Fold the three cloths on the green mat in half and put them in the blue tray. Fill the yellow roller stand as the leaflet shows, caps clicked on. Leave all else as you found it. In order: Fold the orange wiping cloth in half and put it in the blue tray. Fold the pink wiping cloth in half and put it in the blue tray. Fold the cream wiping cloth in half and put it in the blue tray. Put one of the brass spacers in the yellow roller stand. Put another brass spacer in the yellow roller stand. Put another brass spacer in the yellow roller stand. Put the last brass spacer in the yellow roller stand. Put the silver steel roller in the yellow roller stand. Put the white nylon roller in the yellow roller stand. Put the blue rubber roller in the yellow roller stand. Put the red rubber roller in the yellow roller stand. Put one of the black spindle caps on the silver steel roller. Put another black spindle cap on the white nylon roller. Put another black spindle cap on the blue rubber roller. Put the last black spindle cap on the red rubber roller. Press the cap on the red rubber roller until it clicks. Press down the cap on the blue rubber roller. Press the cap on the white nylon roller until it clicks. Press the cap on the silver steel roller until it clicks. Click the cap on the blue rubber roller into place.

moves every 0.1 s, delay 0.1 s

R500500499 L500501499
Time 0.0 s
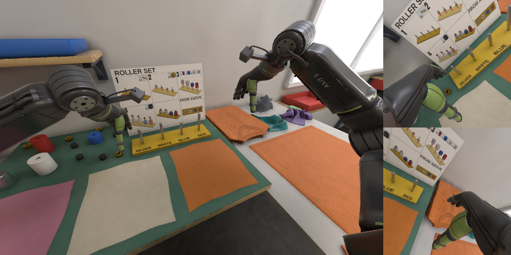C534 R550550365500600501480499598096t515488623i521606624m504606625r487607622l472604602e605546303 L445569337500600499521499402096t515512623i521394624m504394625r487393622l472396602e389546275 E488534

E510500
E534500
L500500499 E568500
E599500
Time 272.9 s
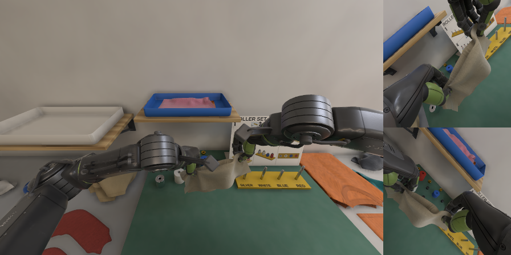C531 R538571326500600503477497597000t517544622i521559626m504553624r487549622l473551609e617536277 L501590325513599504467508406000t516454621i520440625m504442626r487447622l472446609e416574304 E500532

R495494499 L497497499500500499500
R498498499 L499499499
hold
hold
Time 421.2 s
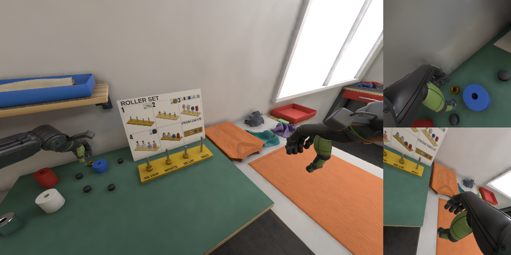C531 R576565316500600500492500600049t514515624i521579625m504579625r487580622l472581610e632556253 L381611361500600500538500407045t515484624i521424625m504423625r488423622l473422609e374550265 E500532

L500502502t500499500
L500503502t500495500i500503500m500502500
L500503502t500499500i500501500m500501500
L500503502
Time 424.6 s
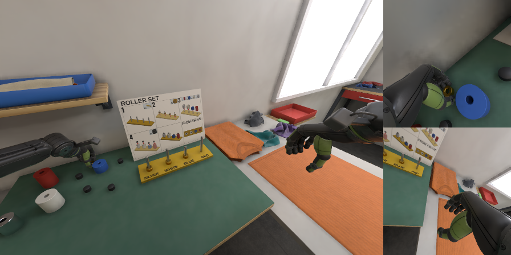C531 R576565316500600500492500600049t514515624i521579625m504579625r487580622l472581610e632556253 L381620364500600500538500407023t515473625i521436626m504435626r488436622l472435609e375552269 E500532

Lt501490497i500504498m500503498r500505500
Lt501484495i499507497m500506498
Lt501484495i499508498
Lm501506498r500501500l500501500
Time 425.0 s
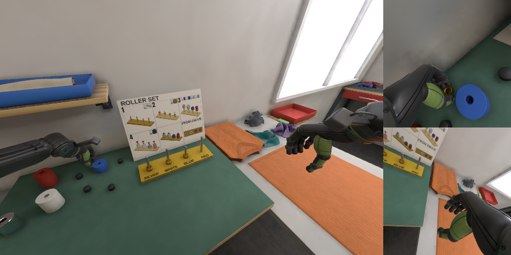C531 R576565316500600500492500600049t514515624i521579625m504579625r487580622l472581610e632556253 L381620364500600500538500407020t515471624i521437625m503435626r488441622l472439609e375552269 E500532

Li500508498m501507498
hold
hold
L499496499
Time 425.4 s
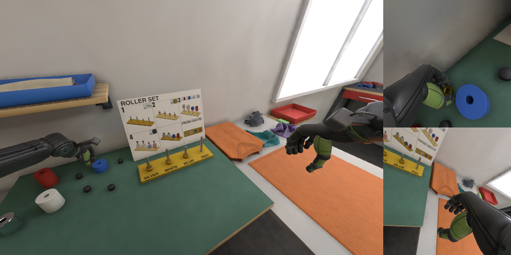C531 R576565316500600500492500600049t514515624i521579625m504579625r487580622l472581610e632556253 L381620364500600500538500407019t516470624i521437625m504435626r488442622l472440609e375552269 E500532

L498491498
L499487498
L501484497
L504483491500501500500t500485496i499509497
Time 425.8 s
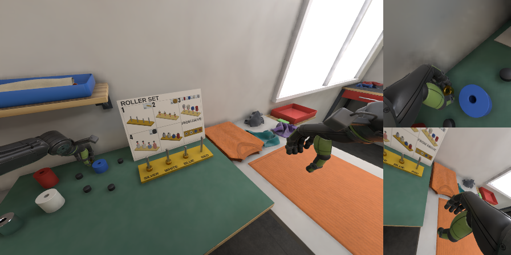C531 R576565316500600500492500600049t514515624i521579625m504579625r487580622l472581610e632556253 L380616363500600500538500407019t516470624i521437625m504435626r488442622l472440609e375551267 E500532

L508484483t500483495i499510497m500508497
L513485477500502500500t501481494i499511497m500509497
L518486474500504499500t502480493i499511496m501509496
L524486474499504499500
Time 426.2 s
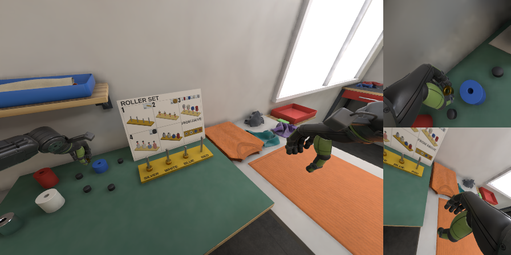C531 R576565316500600500492500600049t514515624i521579625m504579625r487580622l472581610e632556253 L385609355500600500535500406019t515470624i521438625m503435626r488442622l472440609e371551258 E500532

L531486476499505500500
L538487480500506500500e498496492
L542487484500506500500e501492500
L543487491499506500500
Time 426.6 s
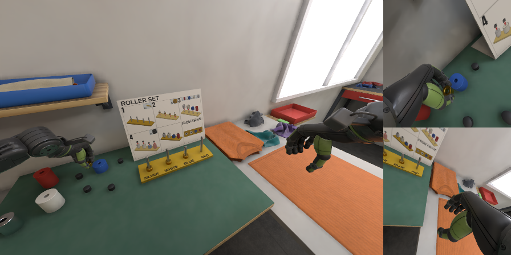C531 R576565316500600500492500600049t514515624i521579625m504579625r487580622l472581610e632556253 L399603346500600500528500404019t515470624i521438625m504435626r488442622l472440609e370550255 E500532

L542488498499507500500
L543489503499507499500
L544489506500507499500
L545489508500508500500
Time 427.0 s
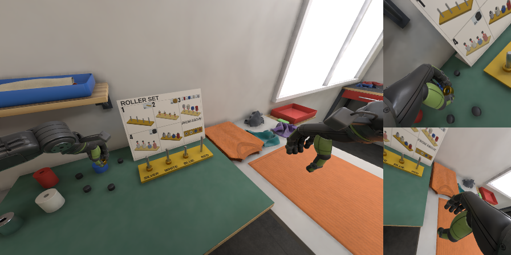C531 R576564316500600500493500600049t514515624i521579625m504579625r487580622l472581610e632556254 L418597345500600499518499402019t515470624i521438625m504435626r488442622l472440609e374545263 E500532

L548488509500509500500e518482529
L549489510500509499500
L548490511500508500500
L548492512500508500500
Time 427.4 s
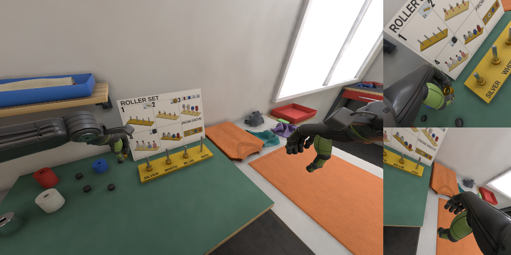C531 R576564316500600500492500600049t514515624i521579625m504579625r487580622l472581610e632556254 L439592349500600499505499400019t515470624i521438625m504435626r488442622l472440609e383538277 E500532

L547493513500509500500e527488529
L546494515500509499500e528489527
L545496516501509499500e530492526
L544497518501509500500
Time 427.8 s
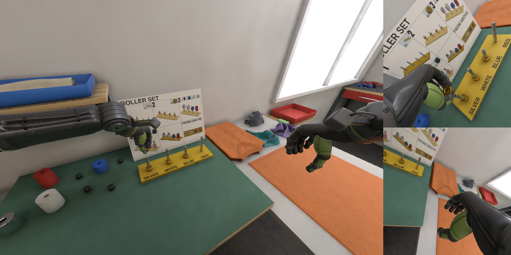C531 R576565316500600500492500600049t514515624i521579625m504579625r487580622l472581610e632556253 L459589356500600499491499400019t515470624i521438625m504435626r488442622l472440609e396534289 E500532

L544496520500509500500
L543497520500509500500
L543498521501509500500
L542499520501509499500e537501519
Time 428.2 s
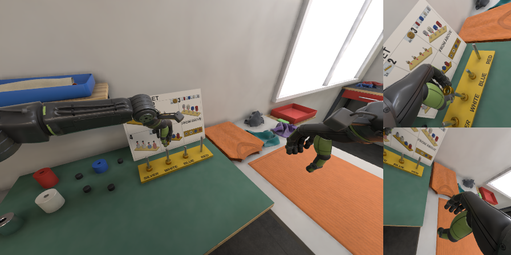C531 R576565316500600500493500600049t514515624i521579625m504579625r487580622l472581610e631556253 L479587365500600499477499403019t515470624i521438625m504435626r488442622l472440609e412534300 E500532

L541499520501509499500
L541500520501509500500
L541501520501509500500
L539501519501508500500
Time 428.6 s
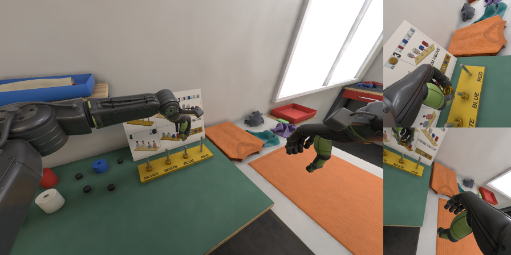C531 R576565316500600500493500600049t514515624i521579625m504579625r487580622l472581610e631556253 L498587374500600499464499407019t515470624i521438625m504435626r488442622l472440609e430537307 E500532

L533501517500507500500
L525504513500506500500
L519506509501504499500
L511506505501502499500
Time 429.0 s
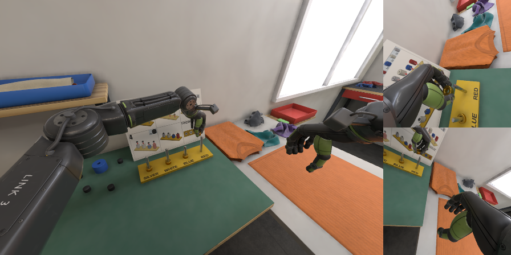C531 R576565316500600500492500600049t514515624i521579625m504579625r487580622l472581610e631556253 L511588381499600498454498411019t515470624i521438625m504435626r488442622l472440609e444542310 E500532

L505505502
L501503501501500500500
hold
hold
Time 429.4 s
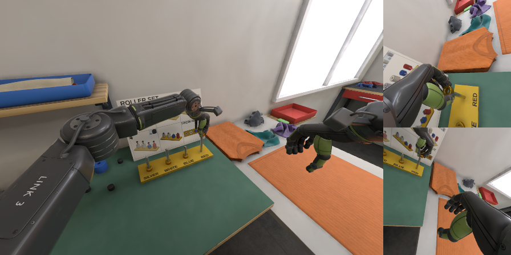C531 R576565316500600500492500600049t514515624i521579625m504579625r487580622l472581610e631556253 L514590383500600499453499412019t515470624i521438625m504435626r488442622l472440609e446543310 E500532

hold
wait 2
L498500498
L498499498
L498499498t501481494m500510496
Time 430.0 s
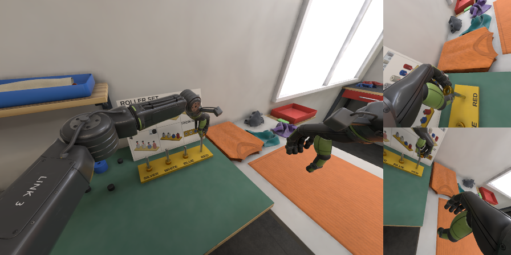C531 R576565316500600500492500600049t514515624i521579625m504579625r487580622l472581610e631556253 L514590382500600500453499412019t515470624i521438625m504435626r488442622l472440609e445543310 E500532

Le499496499
hold
hold
L500501499
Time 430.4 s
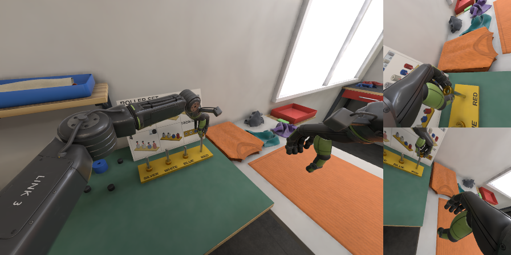C531 R576565316500600500492500600049t514515624i521579625m504579625r487580622l472581610e631556253 L514590382500600500453500412019t515470624i521438625m503435625r488442622l472440609e445542310 E500532

L500502499
L500502499
L500503499
L499504499
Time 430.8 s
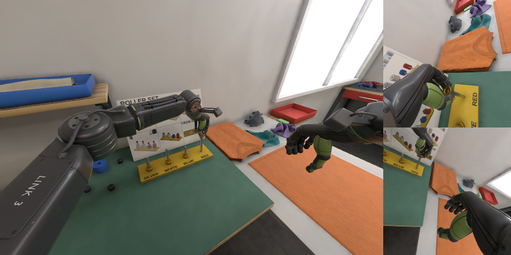C531 R576565316500600500492500600049t514515624i521579625m504579625r487580622l472581610e631556253 L514591382500600500453500412019t515470624i521438625m503435625r488442622l472440609e446543310 E500532

L499505499
L499506499
L499506498
L499507499
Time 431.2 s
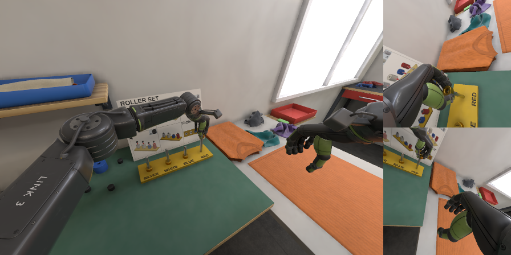C531 R576565316500600500492500600049t514515624i521579625m504579625r487580622l472581610e631556253 L514593382500600500453499412019t515470624i521438625m503435625r488442622l472440609e445544310 E500532

L499508499t500488497i500507498m501508497
L499509499
L499509499
L499511499t501486496
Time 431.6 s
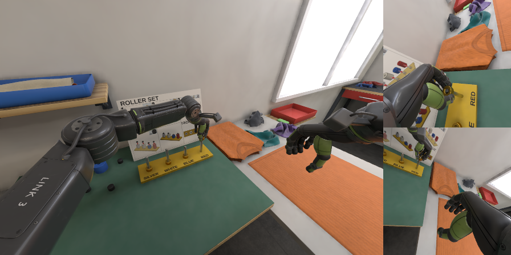C531 R576565316500600500492500600049t514515624i521579625m504579625r487580622l472581610e631556253 L514597382500600500453500412019t514471624i521438625m504435625r488442622l472440609e445546311 E500532

L499514499
L499516499
L499517499
L499519499
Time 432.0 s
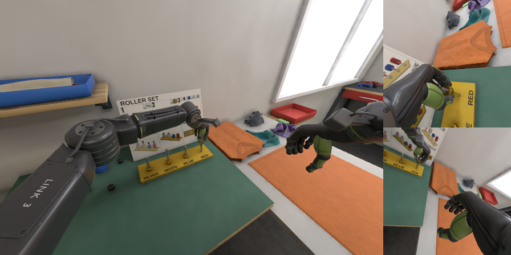C531 R576565316500600500492500600049t514515624i521579625m504579625r487580622l472581610e631556253 L514603382500600500453499412019t515471624i521438625m504435625r488442622l472440609e445549311 E500532

L499519499e502505501
L500515499e501505500
L499510499e501505501
L499505499
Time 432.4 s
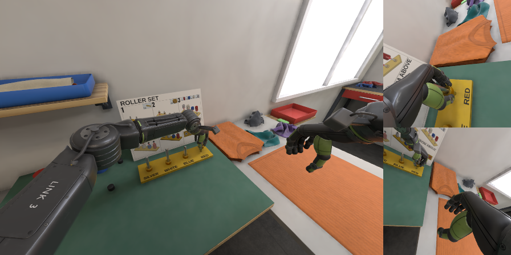C531 R576565316500600500492500600049t514515624i521579625m504579625r487580622l472581610e631556253 L514610382500600499453499412019t515471624i522438625m504435625r488442622l472440609e445552312 E500532

hold
hold
Lt501493498i500503499m500504498
Lt500501500i500501500m500501500
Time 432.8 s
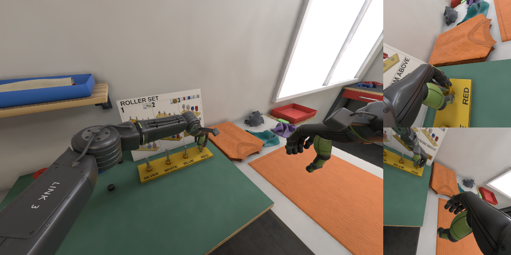C531 R576565316500600500492500600049t514515624i521579625m504579625r487580622l472581610e631556253 L514611382500600500453499412020t515471624i522438625m504435625r488442622l472440609e445552312 E500532

Lt500502500i500498500m500498500r500498500l500498500
Lt500504500i500496500m500496500r500495500l500495500
Lt500507500i500491500m500492500r500487500l499487500
Lt500506500i500491500m500494500r500487500l499487500
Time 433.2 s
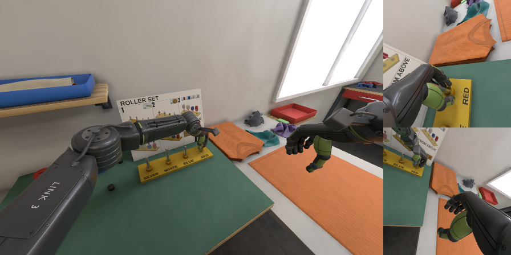C531 R576565316500600500492500600049t514515624i521579625m504579625r487580622l472581610e631556253 L514611382500600500453499412029t515476624i522433625m504430626r488436622l472434609e445552312 E500532

L499501499t500503500i499495500l500491500
hold
Ll501499500
Lm500501500
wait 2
L499492499
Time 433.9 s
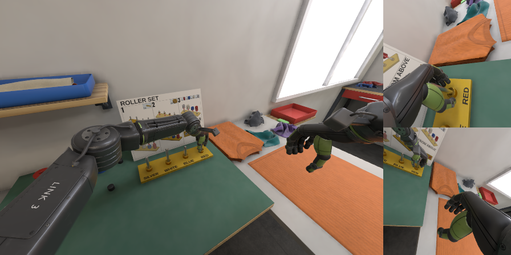C531 R576565316500600500492500600049t514515624i521579625m504579625r487580622l472581610e631556253 L514611382500600500453499412036t514479624i521428625m504428626r488427622l472425609e445552312 E500532

L499483499
L499475499
L499471499
L499470499
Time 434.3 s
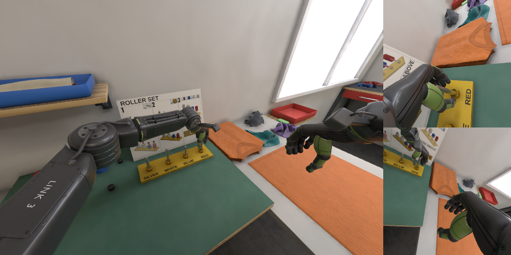C531 R576565316500600500492500600049t514515624i521579625m504579625r487580622l472581610e631556253 L514603382500600500453500412036t514479624i521428625m504428626r488427622l472425609e445548311 E500532

L499471499t501501500i500498500m500498500r500499500l500499500
L497472498e500484497
L494475496t500503500i500497500m500497500r500497500l500497500e496484497
L484484491500498500500t500502500e482486496
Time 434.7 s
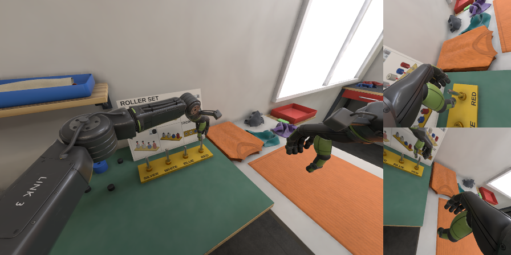C531 R576565316500600500492500600049t514515624i521579625m504579625r487580622l472581610e631556253 L513590382500600500453500412039t515480624i521426625m504426626r488426622l472424609e444541310 E500532

L475492485500496500500t500504500i500496500m500496500r500496500l500496500
L464497479500493500500
L457499474500491500500t500504500i500496500m500496500r500496500l500496500
L455499473499491500500
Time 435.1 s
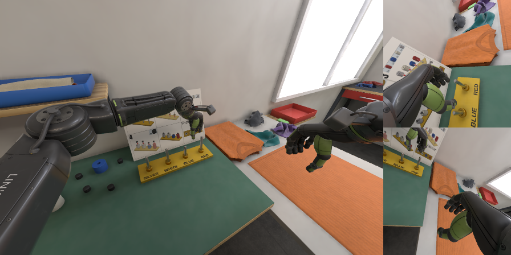C531 R576565316500600500492500600049t514515624i521579625m504579625r487580622l472581610e631556253 L501586374500600500461500408047t515484624i521422625m503422626r487422622l472420609e427536306 E500532

L457500475499491500500t500503500i500497500m501497500r500497500l500497500e458490482
L458502476500491500500r500498500e461491481
L459502476500492500500t500503500i500497500m500497500r500497500l500497500e463495480
L459503475499492500500e464498478
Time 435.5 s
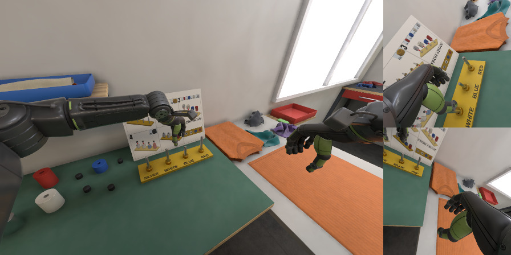C531 R576565316500600500492500600049t514515624i521579625m504579625r487580622l472581610e631556253 L482587364500600500474500403053t515487624i521419625m504419626r487419622l472417609e409533298 E500532

L458504475499491500500t500503500i500497500m500497500r500497500l500497500e466500477
L457504476499491500500e466502475
L457504476499491500500t500503500i500497500m500497500r500497500l501499500e467503473
L457505475499491500500l501499500
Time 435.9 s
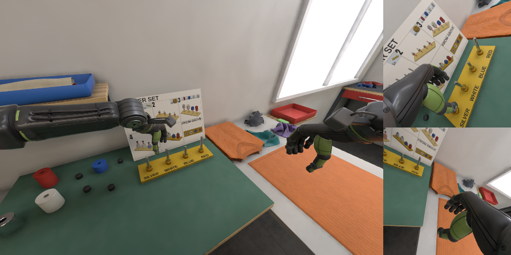C531 R576565316500600500492500600049t514515624i521579625m504579625r487580622l472581610e632556253 L464588353500600500487500401059t515490624i521416625m504416626r487415622l472413609e393533287 E500532

L458505475500492501500t500502500r500498500
L458505476500492501500l500499500
L457505477499492500500l500499500
L457505477499492500500
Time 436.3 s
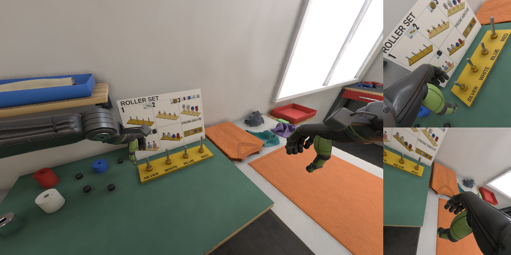C531 R576565316500600500492500600049t514515624i521579625m504579625r487580622l472581610e632556253 L445590342500600500500500400063t515492624i521414625m504414626r487413622l473412609e380539273 E500532

L456506476500493500500
L456506476500493500500
L456507476499492501500
L457507477499493501500
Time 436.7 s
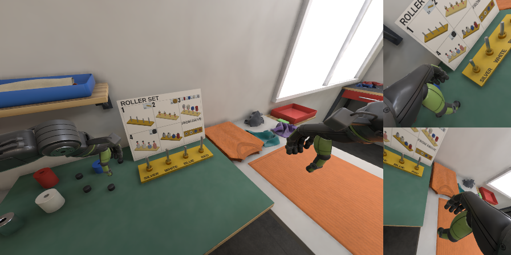C531 R576565316500600500492500600049t514515624i521579625m504579625r487580622l472581610e632556253 L426592332501600500512500401063t515492624i521414625m504414626r487413622l473411609e370548254 E500532

L457507477500493500500
L457507477500493500500
L457508477500493501500
L459508479500493501500
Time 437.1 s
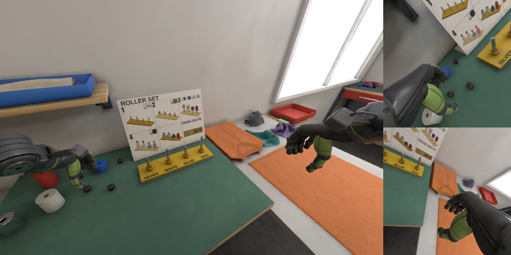C531 R576565316500600500492500600049t514515624i521579625m504579625r487580622l472581610e632556253 L407595322501600500522500403063t515492624i521414625m504414626r487413622l473411609e366559235 E500532

L459508479499493500500e502526463
L460508480499494500500e505526469
L462508481500494500500
L463509481500494500500
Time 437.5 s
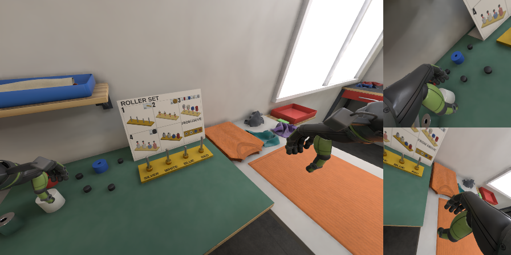C531 R576565316500600500492500600049t514515624i521579625m504579625r487580622l472581610e632556253 L389598313501600500532500405063t515492624i521414625m504414626r487413622l473411609e368570220 E500532

L464509481500495501500
L465508482500495501500
L466509483499495500500e508514481
L467510484499495500500
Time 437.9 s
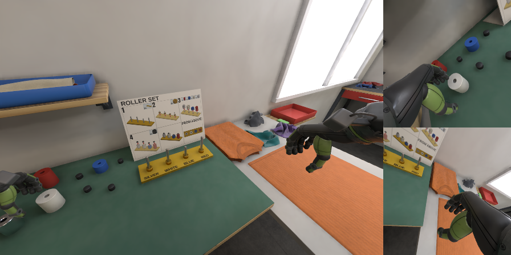C531 R576565316500600500492500600049t514515624i521579625m504579625r487580622l472581610e632556253 L373602305501600500539500408063t515492624i521414625m504414626r487413622l473411609e372576210 E500532

L469510485500495500500
L476508488
L484505492500498501500
L493502496
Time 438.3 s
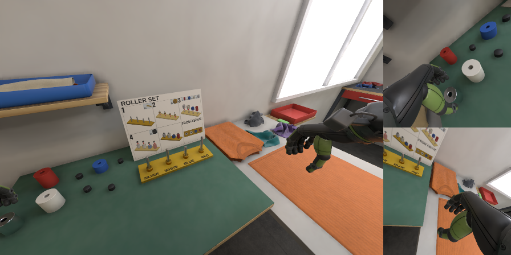C531 R576565316500600500492500600049t514515624i521579625m504579625r487580622l472581610e632556254 L361605299501600500544499410063t515492624i521414625m504414626r487413622l473411609e374579205 E500532

L498501499
hold
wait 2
L501501500
L502502501
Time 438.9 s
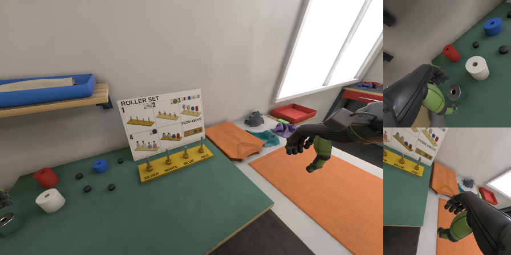C531 R576565316500600500492500600049t514515624i521579625m504579625r487580622l472581610e632556254 L360605298500600500545500411063t515492624i521414625m504414626r487413622l473411609e374579205 E500532

L502502501
hold
L501501500
hold
hold
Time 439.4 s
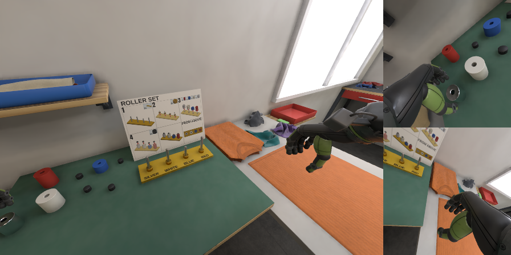C531 R576565316500600500492500600049t514515624i521579625m504579625r487580622l472581610e632556254 L361605299500600500545500411063t515492624i521414625m504414626r487413622l473411609e374579205 E500532

L500504501
L500508501e501504500
L501511501
L501513501
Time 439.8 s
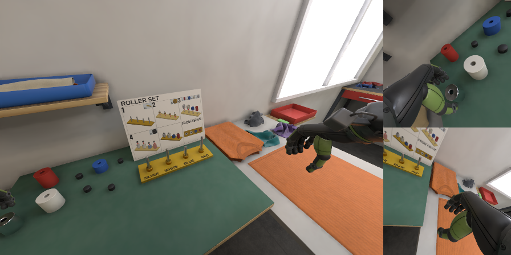C531 R576565316500600500492500600049t514515624i521579625m504579625r487580622l472581610e632556254 L361608299500600500545499411063t515492624i521414625m504414626r487413622l473411609e375580204 E500532

L500513500
L500513500
L501511501
L501508501
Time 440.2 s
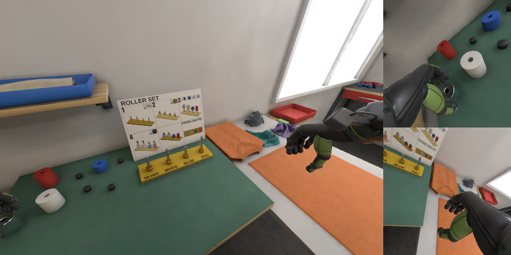C531 R576565316500600500492500600049t514515624i521579625m504579625r487580622l472581610e632556254 L361613299500600500545500411063t515492624i521414625m504414626r487413622l473411609e375580203 E500532

hold
hold
L500501500
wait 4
L499500501
hold
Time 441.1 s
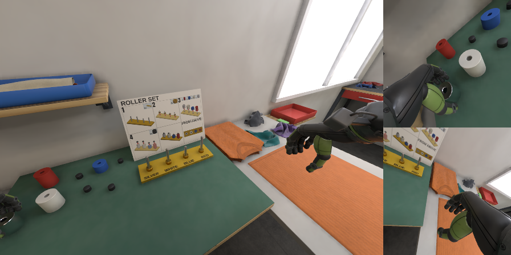C531 R576565316500600500492500600049t514515624i521579625m504579625r487580622l472581610e632556254 L361614299500600500545500411063t515492624i521414625m504414626r487413622l473411609e375580203 E500532

hold
hold
L501501500t500496500i500506500m500505500r500505500l500505500
hold
Lt500496500i500505500m500505500r500505500l500505500
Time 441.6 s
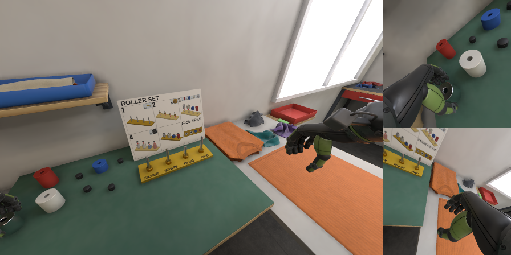C531 R576565316500600500492500600049t514515624i521579625m504579625r487580622l472581610e632556254 L361614299500600500545500411056t515490625i521419625m504418626r487417622l473416609e375580203 E500532

L500501500t500496500i500505500m500505500r500505500l500504500
Lt500496500i500505500m500505500r500505500l500505500
Lt500496500i500505500m500506500r500505500l500505500
Lt500496500i500505500m500506500r500505500l500505500
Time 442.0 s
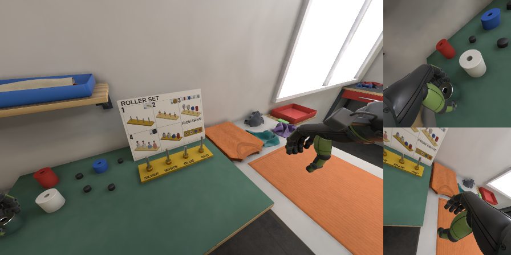C531 R576565316500600500492500600049t514515624i521579625m504579625r487580622l472581610e632556254 L361614299500600500545500411046t515485625i521424625m504424626r487423622l473421609e375580203 E500532

Lt500496500i500505500m500506500r500505500l500505500
Lt500495500i500505500m500506500r500505500l500505500
Lt500499500i500505500m500501500r500505500l500505500
Lt500494499i500502500m500502499r500506500l500506500
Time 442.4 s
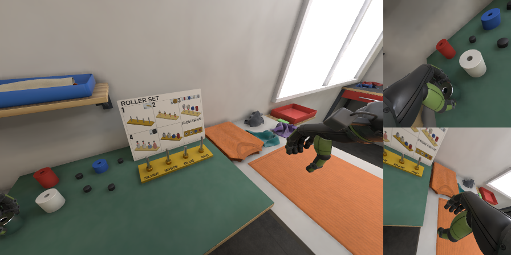C531 R576565316500600500492500600049t514515624i521579625m504579625r487580622l472581610e632556254 L361614299500600500545500411039t515483625i521429626m504428626r487429622l473428609e375580203 E500532

Lt501483497i500507498m500505498l500504500
Lt502474494i500511497m500508498
Lt501480496i500509498m500506498
Lt501480496i499511498m500509498r500502500l500502500
hold
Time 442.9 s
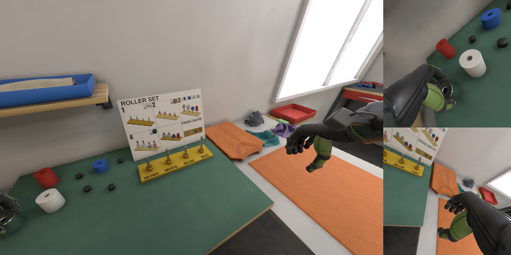C531 R576565316500600500492500600049t514515624i521579625m504579625r487580622l472581610e632556254 L361614299500600500545500411036t515480624i521430626m503429626r487435622l472433609e375580203 E500532

Lt501480495
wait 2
L500496500
L500490499e500502502
L501482499t501479495i500512497m501509497
L503477499t501476494i500514496m501510496
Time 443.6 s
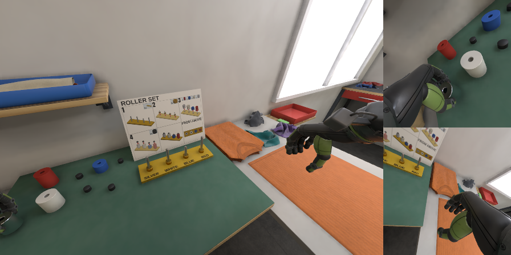C531 R576565316500600500492500600049t514515624i521579625m504579625r487580622l472581610e632556253 L361611299500600500545500411036t515480624i521429626m503429626r487435622l472434609e375580203 E500532

L507471500500501500500t501473493i500516496m501511496
L512469502t502472492
L518471504500502500500e494496511
L522476506500503500500
